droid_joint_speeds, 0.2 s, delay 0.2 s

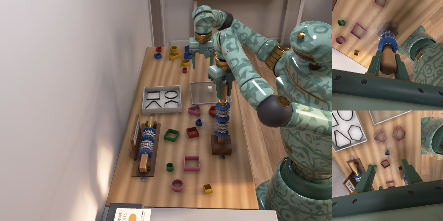R joints 137 57 -87 108 -121 144 106, 457 -280 283, 0 0 -100, -96 29 0, 60. L joints 128 0 -74 81 163 -138 -118, 448 -57 284, -1 0 -100, -98 -21 1, 27. Torso joints 178. Base. Camera 818 816 937, -13 -78 -61, -97 22 -6

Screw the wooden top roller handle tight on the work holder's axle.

[0.00, 0.00, 0.00, 0.00, 0.00, 0.00, 0.00, 0.45, 0.00, 0.02, 0.00, 0.05, -0.06, 0.06, -0.07, 0.66, 0.001, 0.000, 0.000, 0.00]
